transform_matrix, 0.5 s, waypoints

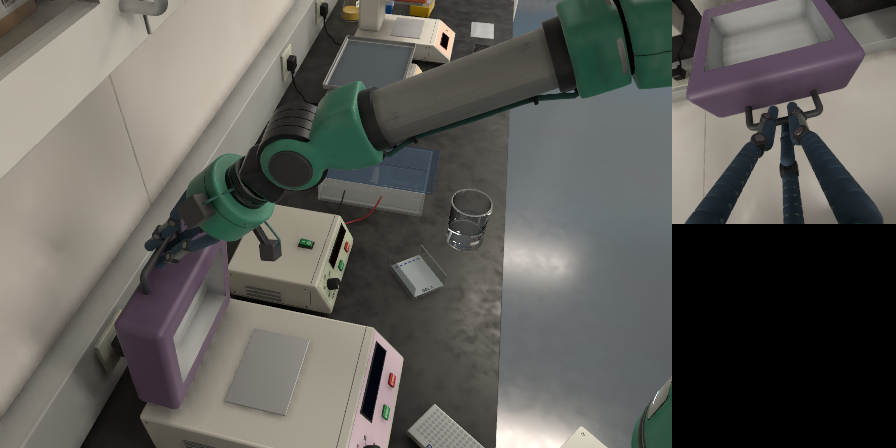R 747 667 419, 52 49 -70, -84 46 -30, 18. Camera 166 821 1019, 54 -45 -71, -64 -77 0
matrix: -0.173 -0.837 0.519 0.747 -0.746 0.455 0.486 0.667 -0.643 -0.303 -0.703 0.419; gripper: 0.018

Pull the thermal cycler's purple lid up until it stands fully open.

matrix: -0.165 -0.831 0.531 0.771 -0.740 0.460 0.490 0.684 -0.652 -0.312 -0.691 0.417; gripper: 0.000
